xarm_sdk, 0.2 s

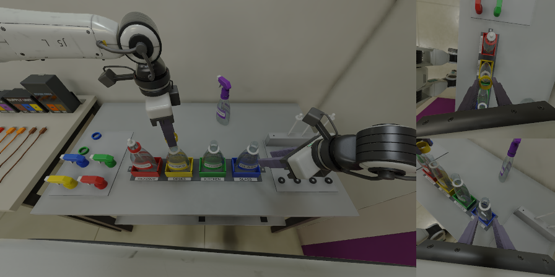R 395 -168 918, 42 31 -85, 58 -81 -1, 42. L 422 132 970, 0 0 -100, 95 32 0, 38. Base. Head 3 52. Camera 145 4 1325, 61 4 -79, 6 -100 0
right.set_servo_cartesian([394.6, -167.7, 918.4, -179.4, -31.8, 35.4])
right.set_gripper_position(278)
left.set_servo_cartesian([422.4, 132.0, 969.9, 179.8, 0.0, 108.5])
left.set_gripper_position(253)
base.move(0.0, 0.0, 0.0)
head.move(3.4, 52.0)

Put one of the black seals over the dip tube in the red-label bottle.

right.set_servo_cartesian([393.5, -201.5, 879.5, -179.9, -31.5, 33.2])
left.set_servo_cartesian([422.5, 132.3, 969.8, 179.8, 0.0, 108.4])
left.set_gripper_position(226)
base.move(-0.2, 0.0, 0.0)
head.move(3.3, 51.9)
